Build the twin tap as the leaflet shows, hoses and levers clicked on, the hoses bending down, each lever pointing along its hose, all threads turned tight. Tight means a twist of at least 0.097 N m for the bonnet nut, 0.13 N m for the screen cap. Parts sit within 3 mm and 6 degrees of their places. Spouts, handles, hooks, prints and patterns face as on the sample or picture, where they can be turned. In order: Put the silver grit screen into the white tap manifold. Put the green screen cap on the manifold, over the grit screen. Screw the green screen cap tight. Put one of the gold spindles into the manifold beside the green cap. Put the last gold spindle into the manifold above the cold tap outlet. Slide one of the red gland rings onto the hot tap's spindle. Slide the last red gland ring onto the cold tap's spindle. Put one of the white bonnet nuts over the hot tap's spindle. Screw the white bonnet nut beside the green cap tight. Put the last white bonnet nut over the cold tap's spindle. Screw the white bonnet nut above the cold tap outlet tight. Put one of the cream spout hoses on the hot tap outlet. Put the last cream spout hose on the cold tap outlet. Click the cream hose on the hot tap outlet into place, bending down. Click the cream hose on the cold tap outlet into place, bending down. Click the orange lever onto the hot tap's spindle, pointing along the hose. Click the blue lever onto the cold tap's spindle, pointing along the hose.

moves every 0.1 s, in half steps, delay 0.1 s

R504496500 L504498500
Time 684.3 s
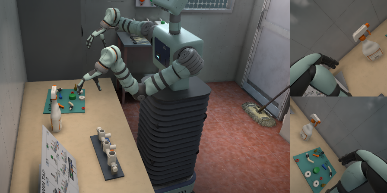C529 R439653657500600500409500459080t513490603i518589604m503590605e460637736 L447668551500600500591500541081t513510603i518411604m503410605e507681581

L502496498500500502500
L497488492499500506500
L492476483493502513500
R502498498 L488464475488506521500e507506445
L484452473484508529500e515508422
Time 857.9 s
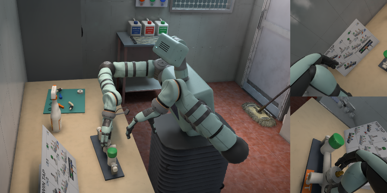C529 R471718520500600501486501401045t513510604i520568605m506568605e460670615 L509658462501600500596499529081t513510603i518411604m503410605e589653442

R500498502498406500500
R502496502498406500500
R502496502500406500500
R502496502500404500500
R504496502500406500500
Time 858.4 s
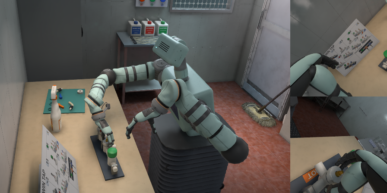C529 R471718520500600500568500427045t513510604i520568605m505569605e463678607 L509658462501600500596499529081t513510603i518411604m503410605e589653442

R504496502500416500500t500505500i500495500m500495500
R502498502500432502500
R502498502500456502500t500505500i500495500m500495500
R502496504500482502500t500504500i500495500m500495500
Rt500504500i500495500m500495500
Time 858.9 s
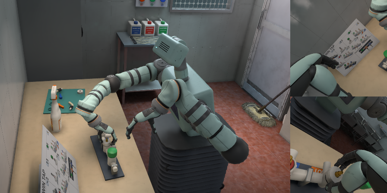C529 R471718519501600500599499488036t513514604i520564605m505564605e470677588 L509658462501600500596499529081t513510603i518411604m503410605e589653442

Rt500499500i500495500m500495500
Rt500502500i500499500m500499500
Rt501508499i499496499m500497499
R500498502t501515497i499494499m500494498
Rt501516496i499492498m500493497
Rt501517496i499490498m500491497
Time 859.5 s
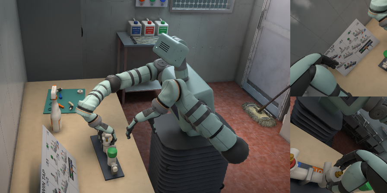C529 R471718520500600500599500489030t513517604i520561605m505560605e470676588 L509658462501600500596499529081t513510603i518411604m503410605e589652442

R502496504500512500500t502522494i498487497m500489496
R502496504500532500500t502523493m500488496
R502498504500556500500t502524493i498487497
R500498504500578500500
R500498504500590500500e473504579
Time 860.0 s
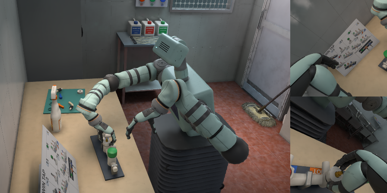C529 R471718520500600500594500466029t513518604i520560605m505559605e467678595 L509658462501600501596499529081t513510603i518411604m503410605e589653442

R500498504500596500500
R500498502498596500500
R500498504498594500500
R502498504500594500500
R502498502500594500500
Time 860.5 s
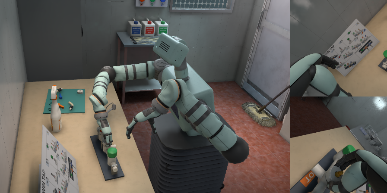C529 R471718520500600501533501406029t512518604i520560605m505559605e461674613 L509658462501600500596499529081t513510603i518411604m503410605e589652442

R502496502498586500500
R502496504498568500500
R502498502500550500500
R502498502500536502500
R502496504500532502500
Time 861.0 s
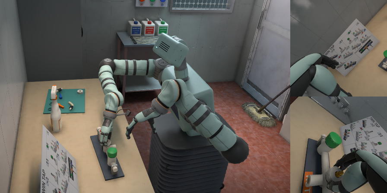C529 R471718519501600500463500407029t512518604i520560605m505559605e461664613 L509658462501600500596499529081t513510603i518411604m503410605e589652442

R502498502500538500500
R500498502500544500500
R500496504502544500500t504524492
R502498502502544500500
R502498502500546502500t504521494m500490497
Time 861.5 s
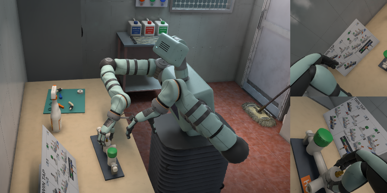C529 R471718520501600500432500427029t512518604i520560606m505559605e462660607 L509658462501600500596499529081t513510603i518411604m503410605e589652442

R502496502500546502500t503519495i499489497m500491497
R502496502500546500500t503522494i499488497m500490497
R502498502500546500500t504524493i498487496m499488496
R502498502500546500500
R502496502500540500500
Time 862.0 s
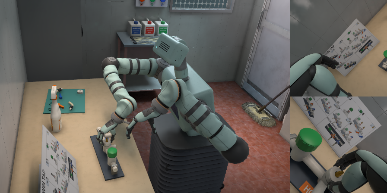C529 R471718520500600500407500462029t511518604i521559605m505559605e467654596 L509658462501600500596499529081t513510603i518411604m503410605e589652442

R500496504500532500500t507524493i498488497
R500496504500522500500
Rt512524493
R500496504500496500500
Rt514524493
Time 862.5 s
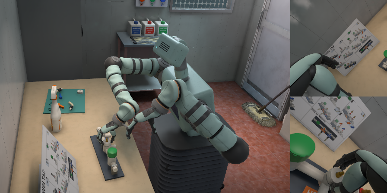C529 R471718519500600499401500486028t506518604i521558605m505560605e471651590 L509658462501600500596499529081t513510603i518411604m503410605e589652442

hold
Rt514525492
hold
Rt510517496i498493498m499491497
Rt502504500i499498500m500498500
Rt500499500i500501500m500501500
Rt500499500i500502500m500501500
Rt501499500i500502500m500502500
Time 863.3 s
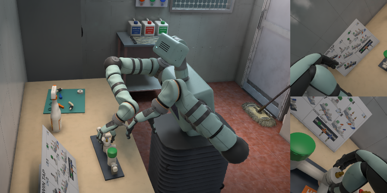C529 R471718519500600500401500483032t507516604i521560605m505561606e470651591 L509658462501600500596499529081t513510603i518411604m503410605e589652442

Rt501498500i500502500m500503500
Rt502494500i500506500m500506500
Rt504493500i499508500m500506500
Rt504495500i499506500
Rt503498500
Rt502500500
